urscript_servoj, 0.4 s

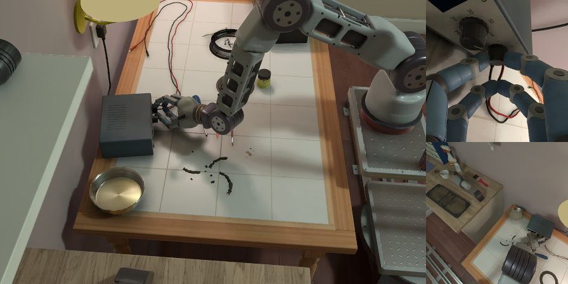R joints -12 55 113 45 -60 9, 984 -12 45, 82 -45 -36, 15 -44 89, 13, tips 19 -14 146, 18 14 146, -18 5 146, -18 -5 146. Torso joints 357. Base. Camera 753 1064 1088, 4 -67 -74, -100 -8 1
servoj([-0.2087, 0.9664, 1.9665, 0.7787, -1.0497, 0.1597])
rq_move(230)
set_thumb([0.019, -0.014, 0.146])
set_index([0.018, 0.014, 0.146])
set_middle([-0.018, 0.005, 0.146])
set_ring([-0.018, -0.005, 0.146])
set_torso([0.357])
set_base([0.000, 0.000, 0.0000])

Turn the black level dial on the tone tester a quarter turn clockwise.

servoj([-0.1930, 0.9425, 1.9762, 0.7520, -0.9877, 0.2121])
rq_move(255)
set_thumb([0.018, 0.016, 0.129])
set_index([0.018, -0.026, 0.120])
set_middle([-0.018, -0.036, 0.114])
set_ring([-0.018, 0.036, 0.114])
set_base([0.000, 0.000, -0.0001])
